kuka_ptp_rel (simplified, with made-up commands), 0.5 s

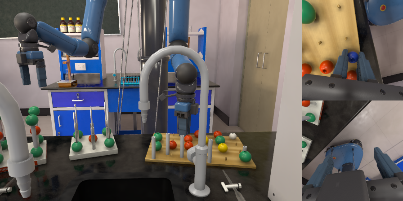R joints 5 11 103 0 -113 1, 487 -250 1002, 0 0 -100, -10 -99 0, 94. L joints 23 -14 97 0 -82 63, 315 317 821, 0 0 -100, -100 7 0, 23. Torso joints 820. Base. Camera 1067 521 1135, -88 -40 -24, -41 91 -1

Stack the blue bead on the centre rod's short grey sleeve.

L: PTP_REL {A1 -0.16, A2 -0.48, A3 2.36, A4 -0.01, A5 -1.82, A6 0.15}
L: GRIP(18.7)
